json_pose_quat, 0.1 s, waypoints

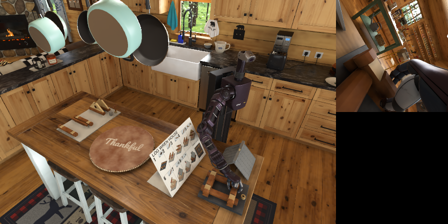R 576 -467 978, 38 -20 -90, 81 55 22, 36, tips 12 14 104, 20 63 105, 5 63 106, -8 36 47, -18 35 43. Base. Camera 1042 -1148 2043, -72 39 -58, 49 87 -1
{"arm": {"position": [0.576, -0.467, 0.978], "rotation": [0.218, 0.475, 0.853, 0.005], "gripper": 0.036, "thumb": [0.012, 0.014, 0.104], "index": [0.020, 0.063, 0.105], "middle": [0.005, 0.063, 0.106], "ring": [-0.008, 0.036, 0.047], "little": [-0.018, 0.035, 0.043]}, "base": [0.000, 0.000, 0.000]}

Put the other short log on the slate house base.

{"arm": {"rotation": [0.215, 0.476, 0.852, 0.009], "gripper": 0.043, "thumb": [0.012, 0.012, 0.104], "index": [0.020, 0.066, 0.105], "middle": [0.005, 0.067, 0.106], "ring": [-0.008, 0.035, 0.051], "little": [-0.018, 0.034, 0.047]}}
